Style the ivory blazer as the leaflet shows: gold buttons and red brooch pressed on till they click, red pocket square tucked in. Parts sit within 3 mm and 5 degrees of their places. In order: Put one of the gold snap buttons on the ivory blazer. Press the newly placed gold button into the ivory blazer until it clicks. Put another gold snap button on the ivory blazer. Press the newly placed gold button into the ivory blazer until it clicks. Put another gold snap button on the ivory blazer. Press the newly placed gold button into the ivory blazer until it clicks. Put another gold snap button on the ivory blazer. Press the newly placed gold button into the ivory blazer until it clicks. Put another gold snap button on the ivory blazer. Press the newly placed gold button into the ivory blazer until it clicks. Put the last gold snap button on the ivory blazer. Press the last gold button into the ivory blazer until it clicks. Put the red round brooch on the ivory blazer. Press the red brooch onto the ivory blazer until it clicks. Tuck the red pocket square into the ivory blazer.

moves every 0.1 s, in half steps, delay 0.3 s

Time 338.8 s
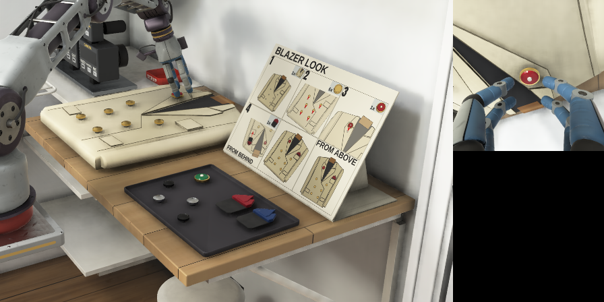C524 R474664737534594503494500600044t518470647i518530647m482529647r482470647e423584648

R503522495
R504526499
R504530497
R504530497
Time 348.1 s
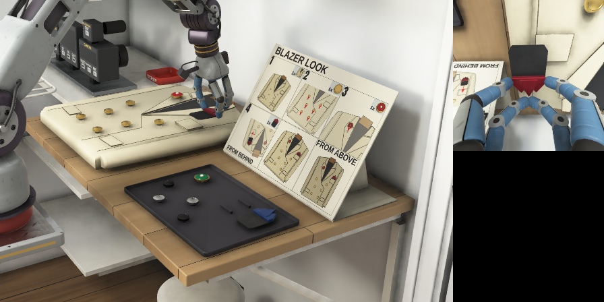C524 R499660688519597512444501583048t518469646i518533646m482505646r482494645e439548615

R503518514
R501510506
hold
hold
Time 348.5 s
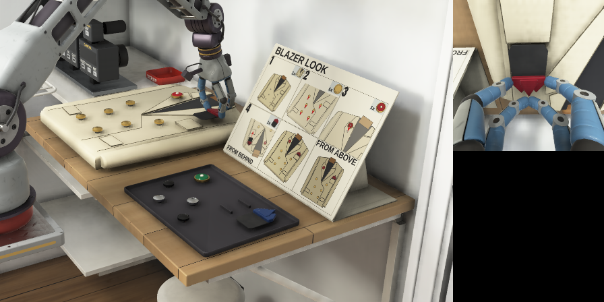C524 R501666701519597512444501583048t518469646i518533646m482505646r482494645e441560625

hold
hold
R504502499507500496500
R507506496513500491500
R505508495514500487500
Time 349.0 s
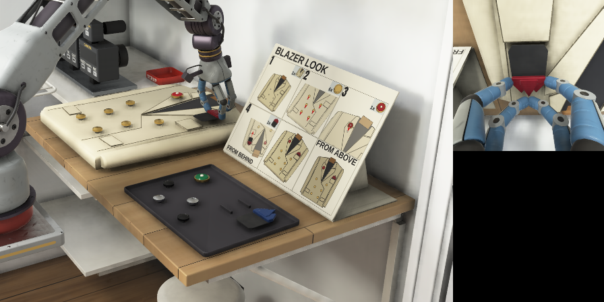C524 R501667701519597512444500583048t518469646i518533646m482505646r482494645e442561625

R497508496511500486500
R493504497508500488500
hold
R495502497502500498500
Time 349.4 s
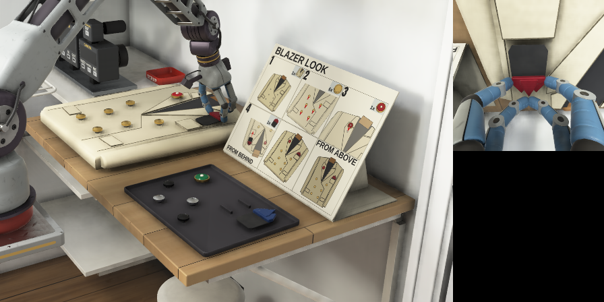C524 R502668701526594520444497583048t518469646i518533646m482505646r482494645e441558623

R491500494
R486500491498500502500
R486502489
R483504487497500505500
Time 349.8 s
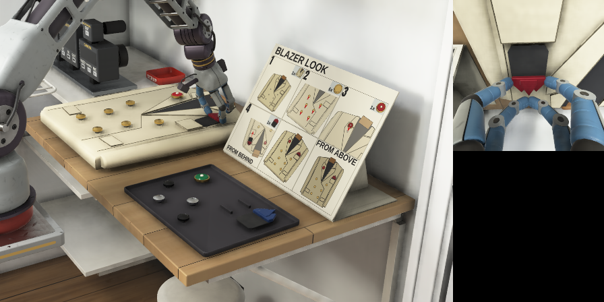C524 R501669700530593523444498583048t518469646i518533646m482505646r482494645e439556623

R479502488497500505500
R479502488497500505500
R481502487497500505500
R484502489497500505500
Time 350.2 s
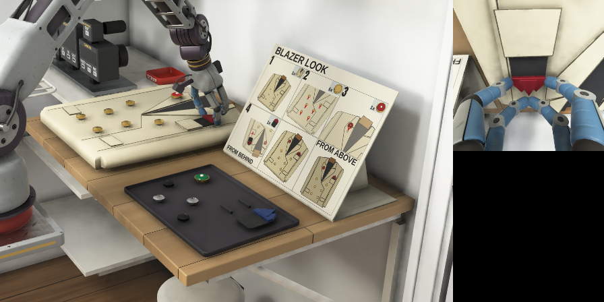C524 R497669698528594522444497583048t518469646i518533646m482505646r482494645e438554622

R484502491497500505500
R488502492
R491502494498500502500
R495502495
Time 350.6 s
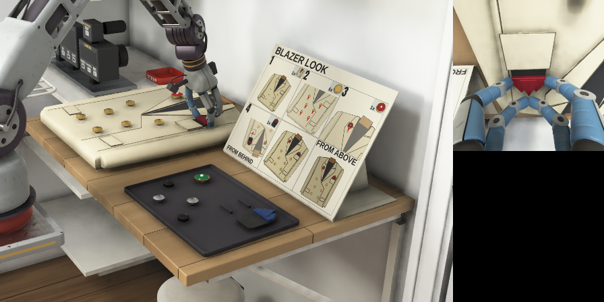C524 R493669695525595520444497583048t518469646i518533646m482505646r482494645e437552621

hold
hold
hold
Rt500507499i500489498m500491496r500509496
Rt500499500i500499500m500499500r500501500
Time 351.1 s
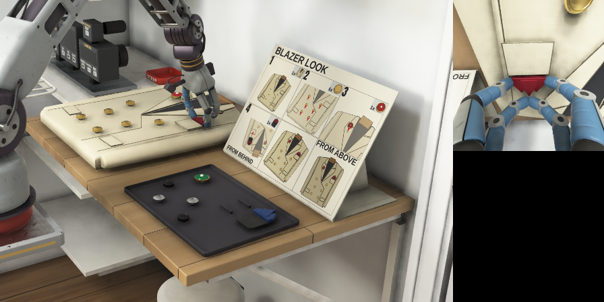C524 R492669694523595519444498583048t518469646i518533647m482505646r482494645e436551621

Ri500501500m500501500r500499500
Rt500499500
Rt500499500m500500499r500500499
Rt500498500i500501500m500501500r500499500
Rt500494500i500504500m500505500r500495500
Rt500489500i500509499m500512500r500488500
Rt501485500i500513499m500519500r500481500
Ri500515499m500522500r500478500
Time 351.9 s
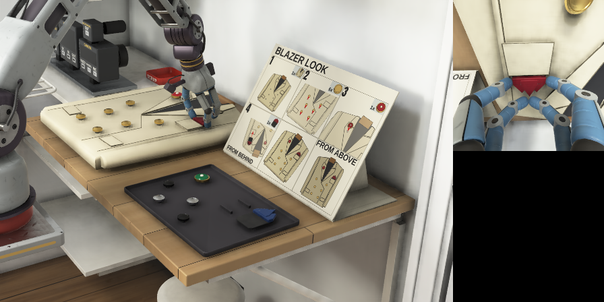C524 R492669694523595518444498583053t518467646i518536647m482508646r482492646e436551621

Ri500507500m500519500r500480500
Rt500494501i500500501m500515501r500486501
Ri500496501
Ri500495500
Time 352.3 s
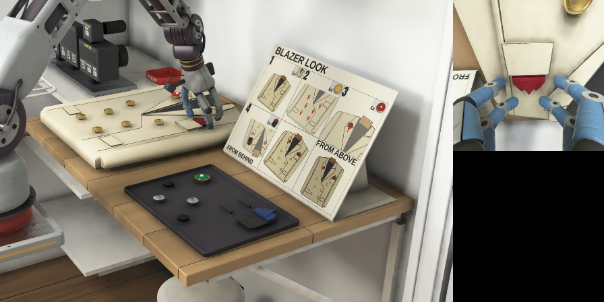C524 R492669694523595518444498583079t519455646i518550646m482528646r482471646e436551621

Rt500495500i500496500m500502500
Ri500496500
Ri500497500
Rt500495500i500497500
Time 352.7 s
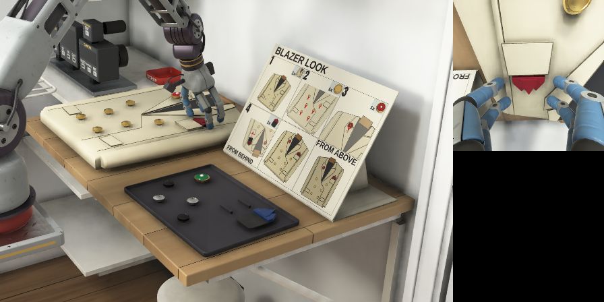C524 R491669694523595518444498583077t519454647i518546646m482539647r482461647e436551621

Ri500497500
Ri500497500
Ri500497500
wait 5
Rt499495500
Rt499490499i500504500m500505499r500494499
R500496500t500485499i500508500m500508500r500491500
R500484500t500481499i500511500m500511500r500489500
R500454500500500502500t500488499i500512500m500511500r500488500
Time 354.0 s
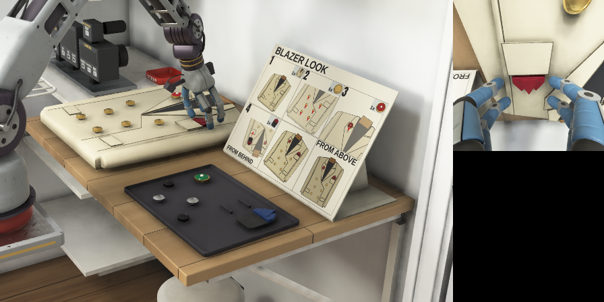C524 R492669694523595518444498583071t518453647i518540647m482540647r482461647e436551621

R502422500498500502500t500494501i500511500m500511500r500488500
R497404494496500503500t500495501i500511500m500511500r500488500
R491402487494500503500t501495501i500511500m500511500r500489500
R475422464494500503500t501495500i500511499m500511499r500489499
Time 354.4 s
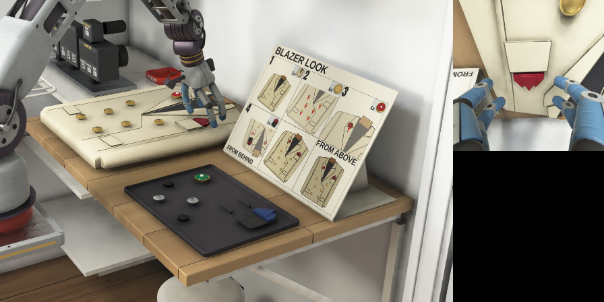C524 R492665694523596518444497583101t518434646i518551647m482551647r482449647e435549619

R455452439495500505500i500511500m500511500r500489500
R444476423t500498500i500509500m500509500r500491500
R441492420496500503500
R450500432496500503500m500502500r500499500
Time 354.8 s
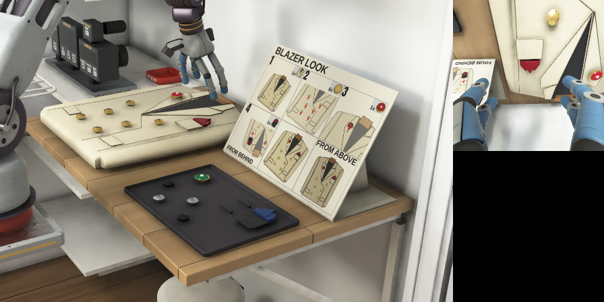C524 R489645690521597515444499583121t519428647i518565647m482565647r482435647e430540611

R466502452
R480500473
hold
hold
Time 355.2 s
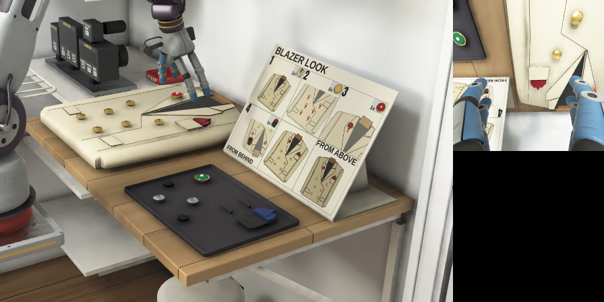C524 R477642674519597513444499583126t519425647i518574647m482574647r482426647e422530599

hold
hold
hold
hold
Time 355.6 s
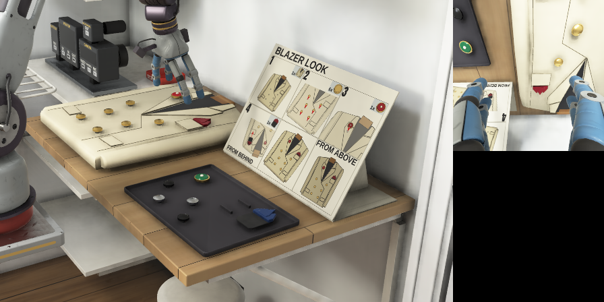C524 R474642670519597513444499583126t519425647i518574647m482574647r482426647e420528597

hold
hold
hold
hold
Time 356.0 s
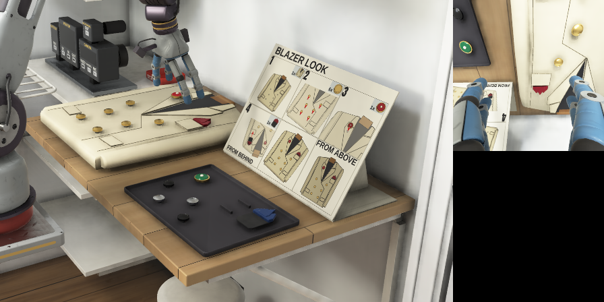C524 R474642670518597513444500583126t519425647i518574647m482574647r482426647e420528597

hold
hold
hold
hold
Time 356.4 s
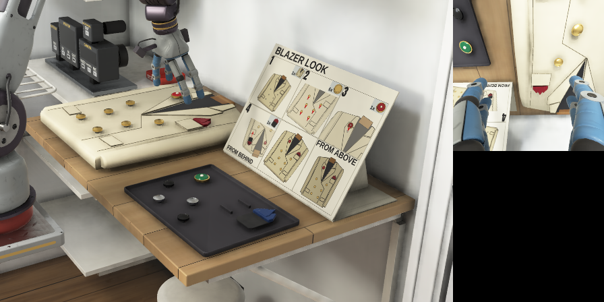C524 R474642670518597513444500583126t519425647i518574647m482574647r482426647e420528597

done
